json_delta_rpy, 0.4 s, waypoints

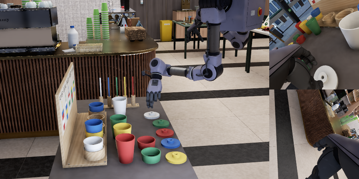R 420 -300 335, -12 -29 -95, 99 -8 -10, 96, tips 15 -12 123, 26 105 124, 5 106 125, -16 106 122, -40 102 103. L 323 327 73, 0 0 -100, 43 -90 0, 42, tips 15 -18 124, 23 -76 126, 5 -76 125, -11 -40 67, -27 -37 60. Base. Camera -672 1618 670, 62 -72 -30, -76 -65 -2

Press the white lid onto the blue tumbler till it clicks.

{"right": {"position": {"x": 0.1, "y": 0.2, "z": 0.3}}, "left": {"position": {"x": -1.9, "y": 1.1, "z": -39.7}, "grip": 0.38, "thumb": {"thumb_x": 0.0, "thumb_y": -4.0, "thumb_z": 0.0}, "index": {"index_x": 0.0, "index_y": 5.0, "index_z": 0.0}, "middle": {"middle_x": 0.0, "middle_y": 4.0, "middle_z": 0.0}, "ring": {"ring_x": -0.1, "ring_y": -0.2, "ring_z": -0.7}, "little": {"little_x": -0.1, "little_y": 0.3, "little_z": -0.1}}, "base": {"forward": 0.1, "left": 0.0, "turn_left": 0.0}}
